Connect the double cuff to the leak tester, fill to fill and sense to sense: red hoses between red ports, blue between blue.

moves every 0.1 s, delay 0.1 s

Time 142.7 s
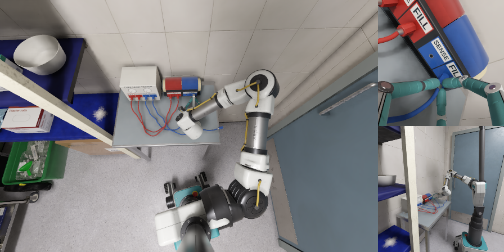C569 R506720380503547588588457520006t500491699i507505699m491506699e562619331

Rt500510497i488492495m514491495
Rt500511496i486491494m515490493
Rt500512496i485491494m517489493
Rt500510496i487492494m515490493
Rt500503498i494496497m507495496
Rt500496500i503501500m499500499
Rt500493501i506503501m496501500
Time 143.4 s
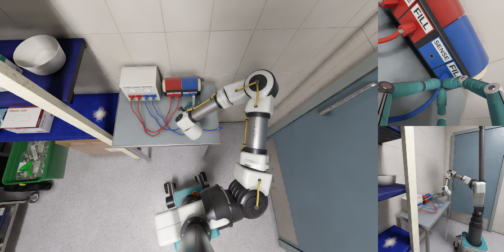C569 R506720380504547588588456519005t500492699i507505699m492506700e562619330

Rt500493501i506503500m495501500
Rt500496501i504502500m495501500
Rt500499500i501501500m498501500
Rt500501500
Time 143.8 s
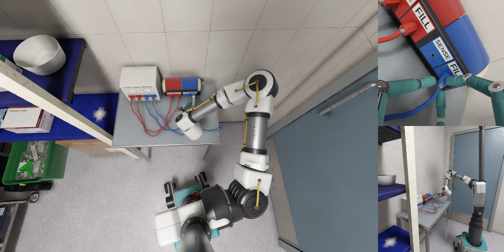C569 R506720379503547588588456520019t500484700i513508700m486508699e561619330

R499497498i499500500m501500500
R499495496
R499491492500502500500
R499486488499504500500
R499481486497508500500
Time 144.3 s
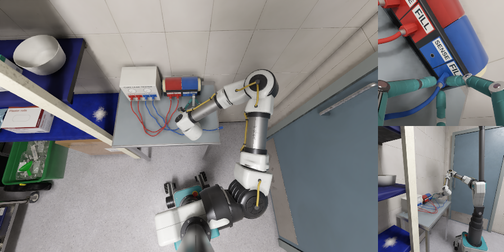C569 R506718378504547588588457519017t500485699i513508700m487508699e561618330

R498477483495513501500
R499477480493517501500
R500481477493520502500
R503486473493522502500
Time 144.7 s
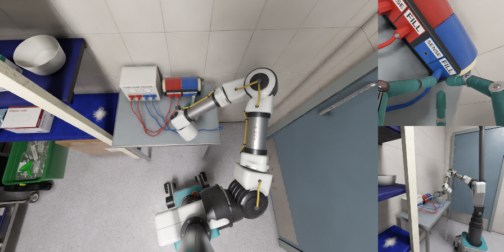C569 R506713373515551585590458510017t500485699i513508700m487508699e559615329

R507492469493523502500e485502502
R509496467494523502500e486504503
R510498465495523502500e487507504
R511499465496523502500e485503502
